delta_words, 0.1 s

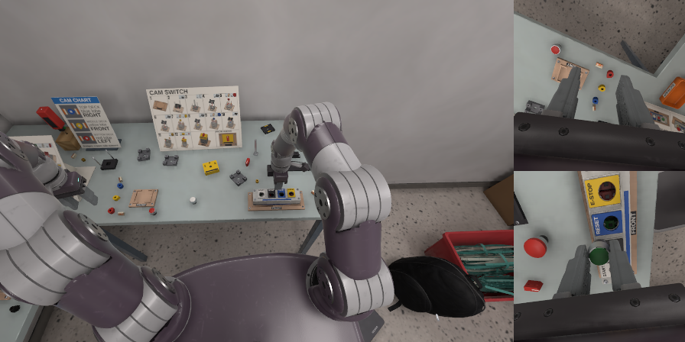R 86 776 473, 1 100 1, 6 1 -100, 27. L -538 628 314, 0 100 0, -96 0 -27, 46. Base. Camera 891, 0 82 57, 100 0 0

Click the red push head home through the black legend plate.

R left 44 down 9 near 12 tipnear 1 cw 2 close 27 L right 24 down 37 away 24 tipaway 0
